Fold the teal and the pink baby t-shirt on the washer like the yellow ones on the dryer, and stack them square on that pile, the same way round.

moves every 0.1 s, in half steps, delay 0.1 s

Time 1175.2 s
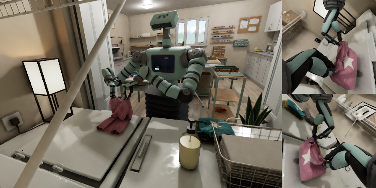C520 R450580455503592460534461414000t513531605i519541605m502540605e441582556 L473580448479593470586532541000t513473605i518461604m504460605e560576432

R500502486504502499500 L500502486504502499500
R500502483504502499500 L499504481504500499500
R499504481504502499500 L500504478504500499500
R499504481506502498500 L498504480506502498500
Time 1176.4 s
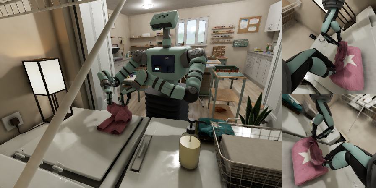C520 R448586442506596472529472409000t512531605i519541605m502540605e438579541 L470587434483597483588522541000t513473605i518461604m504460605e565572425

R495514475509500499500e506496467 L495514475508500497500
R496514476509502499500 L495516475508500497500
R494514477508502497500 L495516475509500499500
R494516477508500497500 L496516476509500499500
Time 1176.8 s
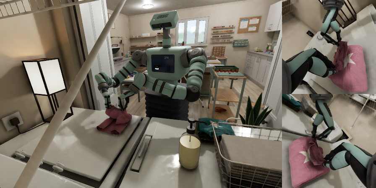C520 R446590436508597479528477407000t512531605i519541605m502540605e439578535 L469590428485598490589518542000t513473605i518461604m504460605e566570424

R495516479508500497500 L495516479508502497500
R495514479506502498500 L495516479508502497500
R496516481507502500500 L496516481506500498500
R496514483507500500500 L497514482506500498500
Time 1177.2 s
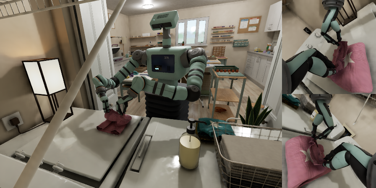C520 R444595431511598484527482406000t512531605i519541605m502540605e440576529 L467595423487599497590513542000t513473605i518461604m504460605e566569423

R497514485506500498500 L496514483506500498500
R498514487504502499500 L497514485504500499500
R498514490504502499500 L498514487504500499500
R498512490 L499512488504500499500
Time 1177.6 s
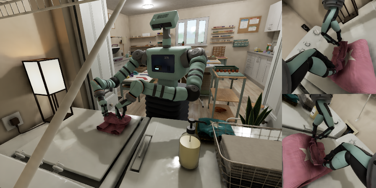C520 R443599428512599489527487405000t512531605i519541605m502540605e441575524 L466599419488599501590510543000t513473605i518461604m504460605e565569423

R498508490503500498500 L499510491504500499500
R500506493 L498508494
R501504497 L501504497
R502500499501500502500
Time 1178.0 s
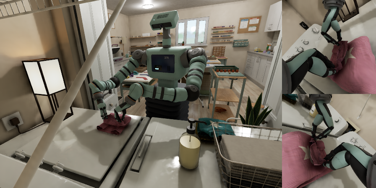C520 R442601425513599492527489404000t512531605i519541605m502540605e442575521 L465602417489599504590508543000t513473605i518461604m504460605e565569424

hold
hold
Li499508497
R501498502t502518493i498491496m502498498 L500498500t501492497i500501500m499497500
R501498502498500501500t501499498i499509500m501513500 Lt500503499i500486502m499485501
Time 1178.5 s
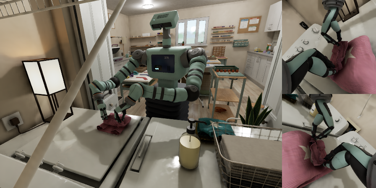C520 R442602425512599492527489404000t512531605i519541605m502540605e442574521 L465602417489599504590508543000t513473605i518461604m504460605e565569424

Rt500485500i500519501m500520501 L500496500498502501500t499511499i500477501m500475501
R500498500497502499500t500482500i499522500m501521500 Lt499514500i499480500m500481500
Ri500517499 L502498499497500499500i499485499m500489499
R502498499498500501500t500493500i500507499 L501498497t500505500
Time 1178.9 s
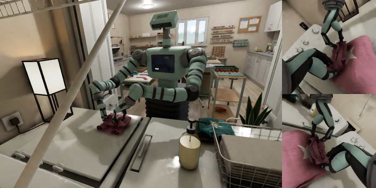C520 R442602425512599491526488404024t513521605i518557606m503558606e442575521 L464602416489599503590509542027t512481604i518443606m503439606e564569424

R501498497t500498500 L501498497498500501500i500497500
R501498497497500502500 L501498497497500502500
R501496497 L501498497497500502500
R499498496494500502500 L502498496497500502500
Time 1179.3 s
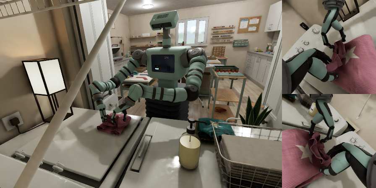C520 R441602424511599489526487404037t512514605i518564605m504564605e442575521 L464602415488599501590510542037t512486604i518436605m503436605e564569424

R498498494492500503500 L501498494494500502500
R497498492492500503500 L502498492492500503500
R497498492492500503500 L500498490492500503500
R498498490494500502500 L499498488492500503500
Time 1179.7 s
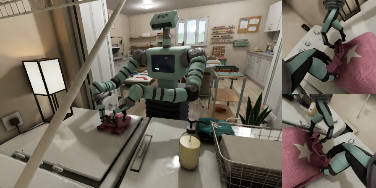C520 R441603422510598485526483405037t512514605i518564605m504564605e443576521 L464603414487599497590513542037t512486604i518436605m503436605e565569424

R496496488494500502500 L499496488492500503500
R494494487494500502500 L500494486494500502500
R493494486495500503500 L499494484494500502500
R494492485495500503500 L499492481
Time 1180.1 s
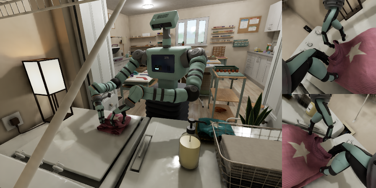C520 R439603420509598480527479406037t512514605i518564605m504564605e444576519 L463603411485599492590517541037t512486604i518436605m503436605e565569424

R494490485494500502500 L499490481495500503500
R495488486494500502500 L500490486495500503500
R497488492497502502500 L500490490496498501500
R498488497503506501500 L501490494502490499500
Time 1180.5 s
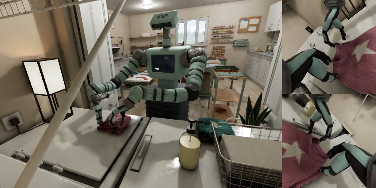C520 R437601416507597477527475407037t512514605i518564605m504564605e444575517 L462601406484598489589520540037t512486604i518436605m503436605e565568423

R498488497509512499500 L502488499506482498500
R499488498510514498500 L502488499510478498500
R499488498512514496500 L503488498510478498500
R499488498515516497500 L503486498509478496500
